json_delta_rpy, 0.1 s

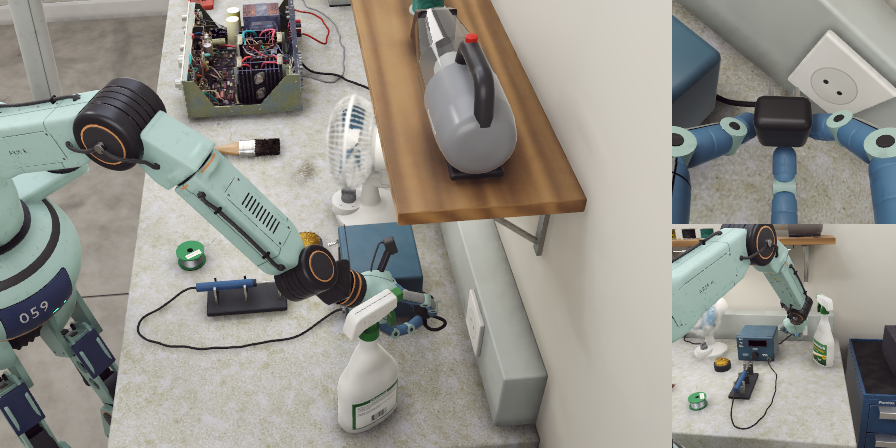R 653 379 93, 41 64 -64, 84 -54 0, 27, tips 0 -27 146, 22 13 146, -10 6 145. Camera 1141 -389 1138, -48 55 -68, 77 64 -2

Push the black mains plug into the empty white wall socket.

{"arm": {"position": {"x": 4.3, "y": 1.5, "z": -5.6}, "rotation": {"roll": 2.8, "pitch": 3.1, "yaw": -4.8}, "grip": 0.09, "middle": {"middle_x": -0.9, "middle_y": -0.3, "middle_z": 0.8}}}
